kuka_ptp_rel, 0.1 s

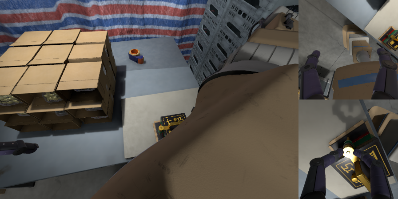R joints -11 89 -66 130 -16 -40 -6, 58 -422 143, 0 0 -100, -29 96 0, 19, tips 0 -18 146, 0 18 146. L joints 133 18 -84 120 -84 45 -73, 254 127 548, 0 0 -100, 0 -100 0, 126, tips 0 75 146, 0 -74 147. Torso joints 667. Base. Head -48 56. Camera 61 -56 774, 37 -41 -83, -74 -67 0

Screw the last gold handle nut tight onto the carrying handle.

R: GRIP(4.7)
